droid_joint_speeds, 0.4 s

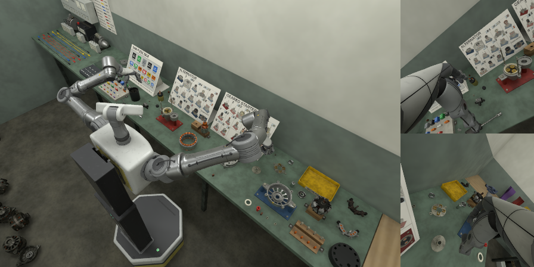R joints 112 71 -123 85 -98 86 -72, 615 -480 191, -9 -8 -99, 16 -99 6, 18, tips 16 27 122, 17 75 124, 7 47 80, -11 44 71. L joints -9 85 44 138 87 -89 42, 432 457 305, 0 0 -100, -100 0 0, 104, tips 9 10 133, 25 -112 135, 6 -113 135, -11 -113 131. Torso joints 700. Base. Camera -225 -703 1254, 50 42 -76, 65 -76 2

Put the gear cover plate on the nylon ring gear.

[-0.34, -0.16, -0.08, -0.01, -0.09, -0.32, 0.31, 0.82, 0.000, 0.000, 0.000, 0.000, 0.000, 0.000, 0.000, 0.000, 0.000, 0.000, 0.000, 0.000, 0.00, 0.00, 0.00, 0.00, 0.00, 0.00, 0.00, 0.00, 0.000, 0.000, 0.000, 0.000, 0.000, 0.000, 0.000, 0.000, 0.000, 0.000, 0.000, 0.000, -0.002, 0.000, 0.000, 0.000]
